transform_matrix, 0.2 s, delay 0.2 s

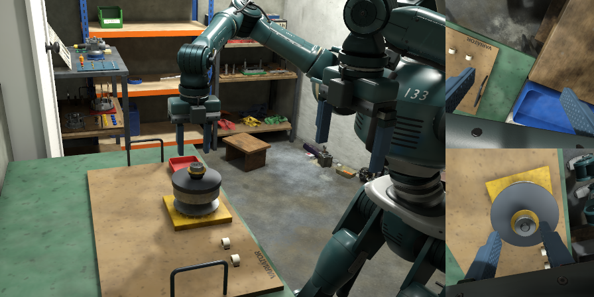R 487 -220 183, 1 0 -100, -98 19 -1, 50. L 402 166 325, 1 0 -100, 0 100 0, 110. Base. Camera 884 618 599, -45 -79 -41, -88 48 4
right matrix: -0.192 -0.981 0.007 0.487 -0.981 0.192 0.000 -0.220 -0.002 -0.007 -1.000 0.183; gripper: 0.050
left matrix: -1.000 -0.002 0.008 0.402 -0.002 1.000 0.004 0.166 -0.008 0.004 -1.000 0.325; gripper: 0.110
base: 0.000 0.000 0.000

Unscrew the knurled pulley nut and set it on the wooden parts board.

right matrix: -0.258 -0.966 -0.002 0.482 -0.966 0.258 0.001 -0.214 -0.001 0.002 -1.000 0.164; gripper: 0.044
